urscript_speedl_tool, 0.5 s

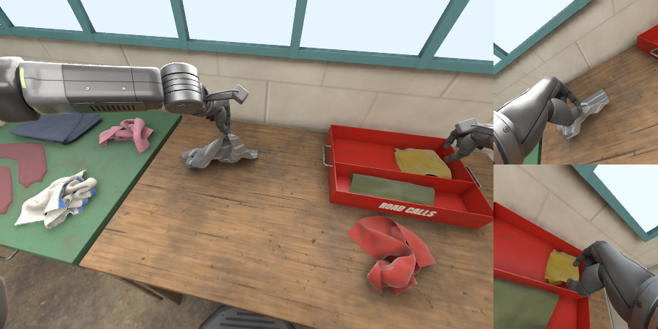R 562 404 405, 8 98 19, 37 -21 91, 17, tips 15 24 124, 15 69 125, 7 44 75, -10 40 66, -21 39 59. L -60 368 458, 14 99 7, -16 9 -98, 0, tips 16 -41 122, 17 -55 124, 6 -45 63, -11 -43 56, -22 -42 51. Base. Head 4 46. Camera 1380, 0 75 66, 100 0 0

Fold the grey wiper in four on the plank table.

speedl(in_tool([0.000, 0.000, 0.000, 0.00, 0.00, 0.00]), a=5) # right
rq_move(208) # right
set_thumb([0.000, 0.000, 0.000]) # right
set_index([0.000, 0.000, 0.000]) # right
set_middle([0.000, 0.000, 0.000]) # right
set_ring([0.000, 0.000, 0.000]) # right
set_little([0.000, 0.000, 0.000]) # right
speedl(in_tool([0.116, 0.032, -0.011, 0.03, 0.05, -0.15]), a=5) # left
rq_move(255) # left
set_thumb([0.000, 0.000, 0.000]) # left
set_index([0.000, 0.000, 0.000]) # left
set_middle([0.000, 0.000, 0.000]) # left
set_ring([0.000, 0.000, 0.000]) # left
set_little([0.000, 0.000, 0.000]) # left
set_base([0.000, 0.000, 0.000])
set_head([0.00, 0.00])
